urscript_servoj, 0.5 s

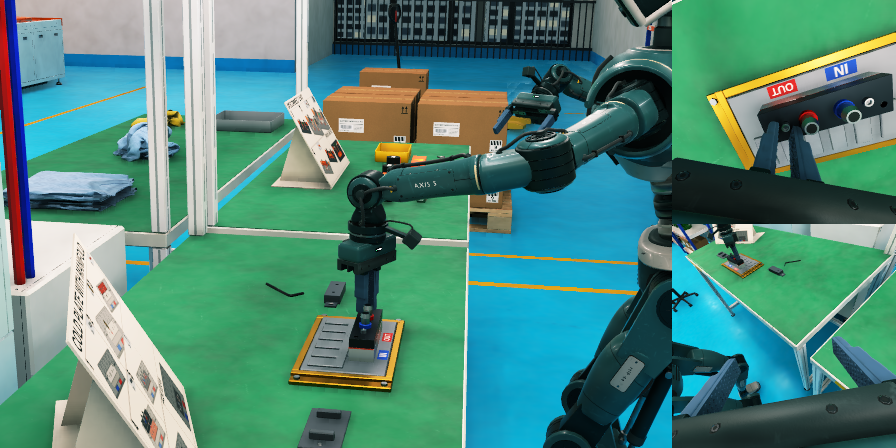R joints -17 65 30 121 -64 75 -49, 365 -287 270, 29 77 -57, 94 -35 0, 110. L joints 59 71 -71 71 84 -77 -17, 447 538 72, 0 -1 -100, 28 96 -1, 14. Torso joints 431. Base. Camera -86 1964 626, 37 -89 -26, -92 -39 2
servoj([-0.2886, 1.1281, 0.5223, 2.1104, -1.1195, 1.3073, -0.8567]) # right
rq_move(0) # right
servoj([1.0318, 1.2331, -1.2415, 1.2372, 1.4732, -1.3472, -0.3015]) # left
rq_move(221) # left
set_torso([0.431])
set_base([0.000, 0.000, 0.0000])

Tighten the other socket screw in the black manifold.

servoj([1.0170, 1.2405, -1.2279, 1.2620, 1.4631, -1.3510, -0.9890]) # left
rq_move(254) # left
